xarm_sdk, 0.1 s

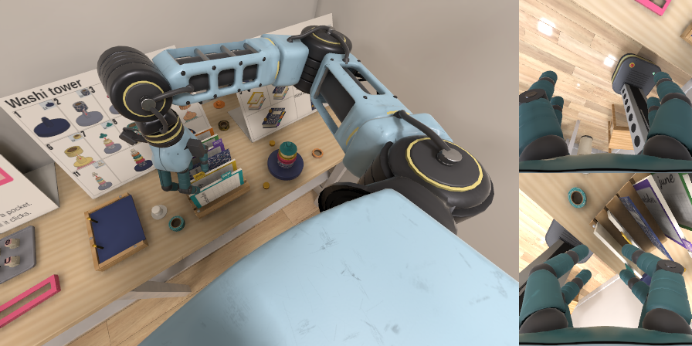R 365 -69 185, -1 -1 -100, 63 -77 0, 38, tips 18 -27 131, 19 27 131, -19 27 131, -19 -27 131. L 267 433 248, -1 1 -100, 34 -94 -1, 112, tips 19 66 131, 19 -66 131, -19 -66 131, -19 66 131. Base. Head -40 59. Camera 105 -42 555, 40 -34 -85, -64 -77 0
right.set_servo_cartesian([364.5, -69.4, 184.7, 179.8, 1.0, 39.4])
right.set_gripper_position(291)
right.move_thumb(18.5, -27.4, 130.7)
right.move_index(18.6, 27.1, 130.9)
right.move_middle(-18.6, 27.1, 131.1)
right.move_ring(-18.6, -27.4, 131.3)
left.set_servo_cartesian([267.5, 433.5, 248.5, -179.6, 0.2, 19.9])
left.set_gripper_position(850)
left.move_thumb(18.6, 66.1, 131.0)
left.move_index(18.6, -66.1, 131.0)
left.move_middle(-18.6, -66.1, 131.0)
left.move_ring(-18.6, 66.1, 131.0)
base.move(0.0, 0.0, 0.0)
head.move(-40.0, 58.7)

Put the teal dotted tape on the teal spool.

right.set_servo_cartesian([376.1, -5.7, 174.2, 180.1, 0.1, 51.7])
right.set_gripper_position(293)
right.move_thumb(18.5, -27.6, 130.5)
right.move_index(18.6, 26.6, 130.9)
right.move_middle(-18.6, 26.5, 130.4)
right.move_ring(-18.6, -26.7, 130.6)
left.set_servo_cartesian([267.4, 433.7, 248.4, -179.6, 0.2, 20.0])
base.move(-0.1, -0.2, 0.0)
